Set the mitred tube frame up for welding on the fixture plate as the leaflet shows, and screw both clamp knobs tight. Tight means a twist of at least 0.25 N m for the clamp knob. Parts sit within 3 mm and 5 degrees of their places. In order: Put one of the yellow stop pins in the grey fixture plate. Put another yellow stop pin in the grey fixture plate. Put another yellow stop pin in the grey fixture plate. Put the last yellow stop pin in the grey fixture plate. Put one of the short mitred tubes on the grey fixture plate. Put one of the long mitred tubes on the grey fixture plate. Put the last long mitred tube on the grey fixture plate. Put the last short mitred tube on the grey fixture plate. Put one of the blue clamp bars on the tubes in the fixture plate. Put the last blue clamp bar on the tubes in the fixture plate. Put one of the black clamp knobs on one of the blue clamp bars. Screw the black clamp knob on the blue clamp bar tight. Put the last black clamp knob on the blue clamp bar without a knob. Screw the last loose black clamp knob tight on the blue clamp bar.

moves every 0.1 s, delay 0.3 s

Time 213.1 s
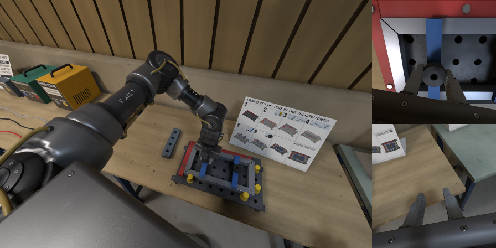C546 R649639238539561569587500451034e635553145 L524660340500600500580500440038e478552354

L501499501500558500500e499500501
L501499500500557500500
L501499500500557500500e498503501
L501499500500557500500
L501499500500558500500e499501501
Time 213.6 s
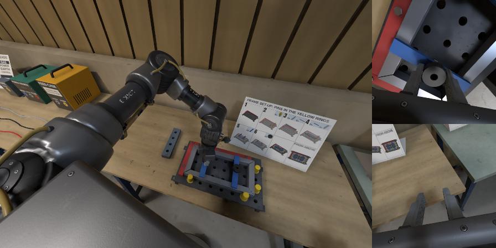C546 R649639238539561569587500451034e635553145 L524660340500600500483500401038e479552354

L501499500500558500500e501498500
L501499500500557500500
L500499500500558500500
L500499500500555500515
L500499500500536500508
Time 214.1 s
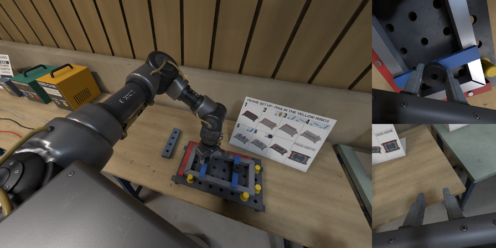C546 R649639238539561569587500451034e635553145 L524660340500600500413500451038e478553354

L500498500500515500500
L499499500
hold
hold
L500500500500496500500
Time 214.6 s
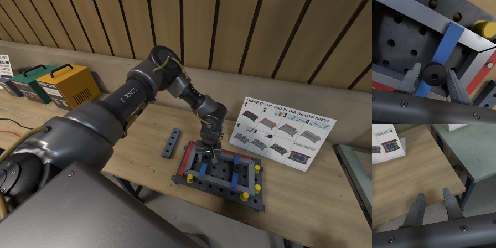C546 R649639238539561569587500451034e635553145 L524660340500600500401500511046e481549354

L500500500500477500500
L500500500500455500500
L499501500500442500500
L499500500500439500500
L499500500500439500500
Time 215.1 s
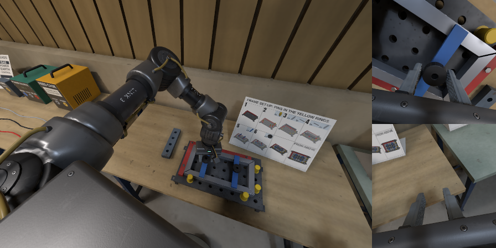C546 R649639238539561569587500451034e635553145 L525660340500600500402500482046e479551354

L500500500500439500500
L500501500500440500500
L500500500500440500500e497510501
L499500500500440500500
L500499500500439500500
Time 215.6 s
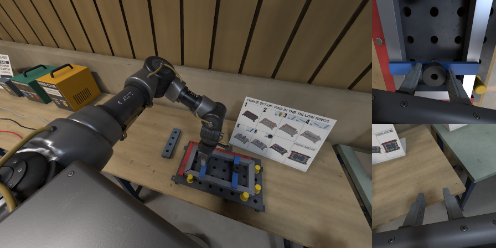C546 R649639238539561569587500451034e635553145 L525660340500600500467500406046e475558356

L500500500500439500500
L500500500500439500500
L500500500500439500500
L500500500500440500500e497509500
L500501500500440501500e500499500
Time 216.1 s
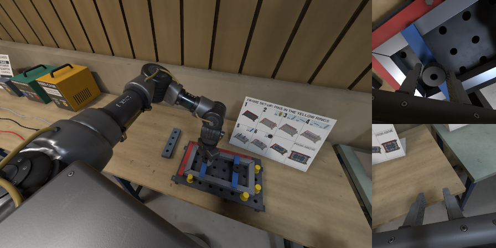C546 R649639238539561569587500451034e635553144 L525659340500600500556500417046e473562356

L500500500500439501500
L500499500500439500500e499501500
L500500499500439500500e500498500
L499500500500440500500
L500500500500440500500e501499500
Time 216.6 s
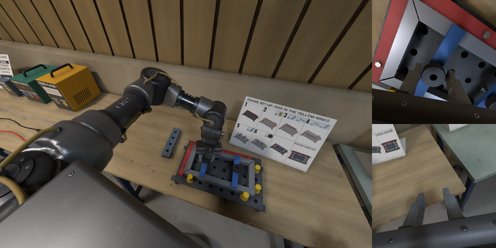C546 R649638238539561569587500451034e635553144 L525659340500600500600500507046e472565356

L500500500500439500500e500499500
L500500500500440500500
L500500499500439500500e500499500
L499500500500439500500e501499500
L500499500500439500500e501499500
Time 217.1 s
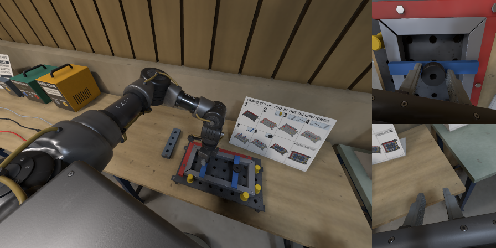C546 R649639238539561569587500451034e635553145 L525660340500600500535500594046e472566356

L500500500499441500500e501499500
L500501501500454500500
L500501501500470500500
L499501499500486500500
L499500500500495500500
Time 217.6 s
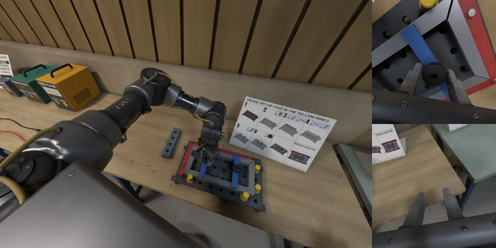C546 R649639238539561569587500451034e635553144 L525660341500600500442500581046e472565356

L500500500
L500500500500500500460
L500500500500501500460
L500500500500500500460
L500500500500500500490
